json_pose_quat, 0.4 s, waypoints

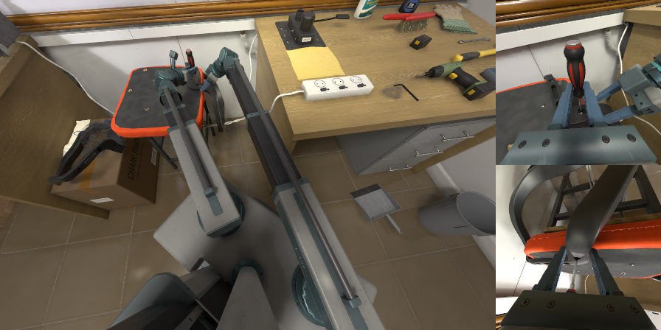R 507 692 592, -20 63 -75, -94 -35 -4, 47. L 494 728 684, 86 35 -36, 38 -93 1, 20. Camera 11 39 1211, 36 27 -89, 59 -81 0
{"right": {"position": [0.507, 0.692, 0.592], "rotation": [0.218, -0.771, 0.527, 0.282], "gripper": 0.047}, "left": {"position": [0.494, 0.728, 0.684], "rotation": [0.107, -0.808, -0.161, -0.556], "gripper": 0.020}}

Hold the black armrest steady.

{"right": {"position": [0.509, 0.692, 0.592], "rotation": [0.222, -0.765, 0.534, 0.283], "gripper": 0.038}, "left": {"position": [0.494, 0.728, 0.682], "rotation": [-0.041, -0.821, 0.061, -0.566], "gripper": 0.000}}
